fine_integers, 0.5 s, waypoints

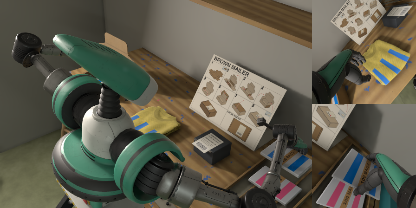R 639 -279 119, 1 0 -100, 100 6 1, 96, tips 14 -14 122, 21 111 121, 4 110 123, -13 110 120, -28 103 103. L 372 371 158, -1 -2 -100, -94 35 1, 45, tips 15 -17 125, 21 -77 125, 4 -77 125, -13 -78 122, -27 -80 109. Base. Camera -354 -753 1060, 50 65 -58, 79 -61 0
63925,-27914,11870,21495,22787,77,9600,1447,-1408,12199,2094,11125,12128,399,10990,12322,-1293,10988,12005,-2771,10303,10257,37227,37061,15818,17751,-25656,98,4500,1530,-1676,12462,2131,-7669,12522,439,-7682,12539,-1256,-7791,12169,-2743,-7956,10910,0,0,0

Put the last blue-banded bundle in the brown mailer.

51937,-20048,12866,21370,23107,107,9458,1344,2315,12613,2084,8904,12699,410,9837,12493,-1201,10386,12173,-2771,10305,10255,37180,37088,15845,17760,-25665,100,4514,1544,-1684,12464,2129,-7673,12519,442,-7687,12535,-1245,-7751,12172,-2751,-7934,10905,3,19,1
